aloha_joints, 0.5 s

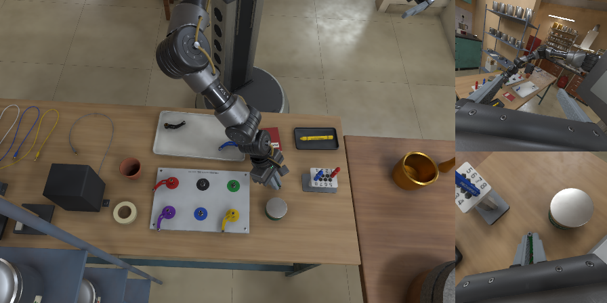R joints 78 50 -121 78 -19 -5 -81, 628 -410 17, 48 18 -86, 34 -94 -1, 8. L joints 53 43 -43 115 -41 27 -102, 465 67 392, -9 -99 -7, -99 8 13, 110. Torso joints 798. Camera 802 -781 987, -33 29 -90, 59 81 4
[0.923, 0.759, -0.757, 2.016, -0.719, 0.478, -1.782, 1.00, 1.367, 0.864, -2.110, 1.363, -0.337, -0.086, -1.406, 0.08, 0.798]

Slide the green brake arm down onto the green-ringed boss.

[0.924, 0.758, -0.757, 2.016, -0.719, 0.477, -1.782, 1.00, 1.476, 0.955, -2.090, 1.476, -0.446, -0.118, -1.370, 0.00, 0.798]
